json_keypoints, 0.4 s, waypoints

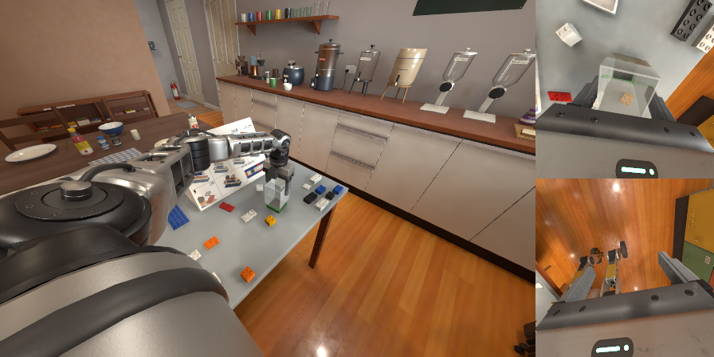R 272 -260 260, 0 0 -100, 0 -100 0, 110. L 513 417 107, 0 0 -100, 17 -99 0, 76. Base. Head 45 38. Camera 101 61 579, 56 56 -61, 71 -71 0
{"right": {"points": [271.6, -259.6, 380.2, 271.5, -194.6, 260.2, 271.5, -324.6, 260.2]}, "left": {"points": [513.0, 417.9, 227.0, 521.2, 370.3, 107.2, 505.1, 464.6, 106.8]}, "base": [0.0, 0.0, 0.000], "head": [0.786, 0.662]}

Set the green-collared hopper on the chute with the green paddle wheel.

{"right": {"points": [271.4, -259.8, 380.3, 271.3, -194.8, 260.3, 271.3, -324.8, 260.3]}, "left": {"points": [507.6, 428.1, 294.9, 516.7, 385.9, 175.0, 498.9, 469.7, 174.8]}}
